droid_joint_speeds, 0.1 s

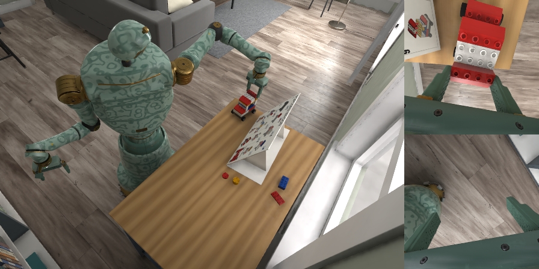R joints -4 -4 58 123 142 139 72, 194 -472 635, 1 0 -100, 5 -100 0, 110. L joints 86 135 -86 105 -106 92 -126, 148 653 876, 0 0 -100, -92 -39 0, 63. Torso joints 199. Base. Camera 996 -23 1741, -58 26 -78, 34 94 6

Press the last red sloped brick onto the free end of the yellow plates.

[0.00, 0.00, 0.00, 0.00, 0.00, 0.00, 0.00, 0.00, 0.03, -0.02, -0.09, 0.02, -0.01, -0.08, 0.06, 0.52, 0.000, 0.000, 0.000, 0.00]
